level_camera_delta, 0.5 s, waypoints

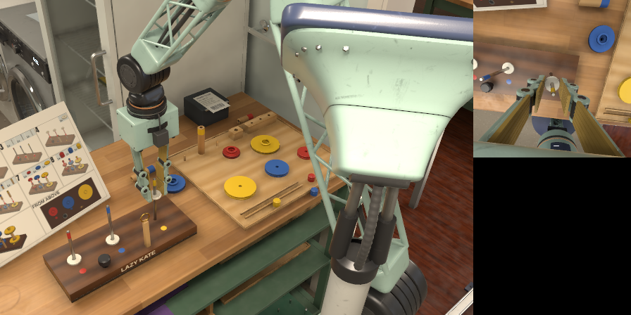R -176 867 969, 1 100 -1, 77 0 64, 32. Base. Camera 1012, 2 62 79, 100 -4 0

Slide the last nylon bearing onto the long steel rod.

R494582500501500501490 B500499500
